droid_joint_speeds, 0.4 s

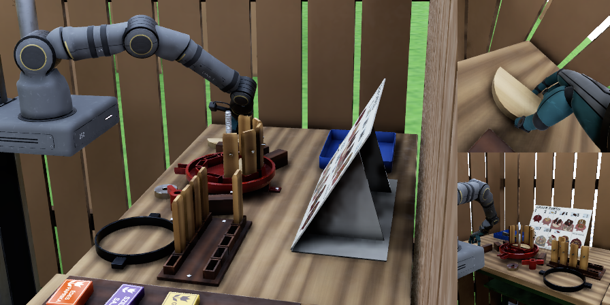R joints -15 76 18 55 26 55 -90, 468 314 19, -20 -3 -98, -14 99 0, 31, tips 13 8 105, 12 66 105, 5 37 54. Torso joints 577. Base. Camera 984 -1471 670, -27 90 -35, 96 27 -4

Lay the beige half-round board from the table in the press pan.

[0.18, -0.66, 0.02, 0.86, 0.19, -0.46, 0.29, 0.80, 0.000, 0.000, 0.000, 0.000, 0.000, 0.000, 0.000, 0.000, 0.000, 0.000, 0.000, 0.000, 0.000]
